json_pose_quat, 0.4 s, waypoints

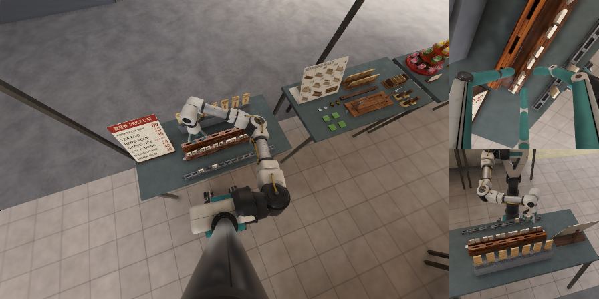R 502 79 217, 1 0 -100, -99 -14 -1, 40, tips 0 -26 199, 23 13 200, -23 13 200. Base. Camera 33 -16 1158, 35 -7 -93, -20 -98 0
{"arm": {"position": [0.502, 0.079, 0.217], "rotation": [0.003, -0.756, 0.654, -0.001], "gripper": 0.040, "thumb": [0.000, -0.026, 0.199], "index": [0.023, 0.013, 0.200], "middle": [-0.023, 0.013, 0.200]}, "base": [0.000, 0.000, 0.000]}

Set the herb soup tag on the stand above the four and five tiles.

{"arm": {"position": [0.615, 0.112, 0.290], "rotation": [0.002, -0.756, 0.654, -0.001], "gripper": 0.041, "thumb": [0.000, -0.027, 0.199], "index": [0.024, 0.014, 0.199], "middle": [-0.023, 0.013, 0.199]}, "base": [0.002, 0.000, 0.000]}
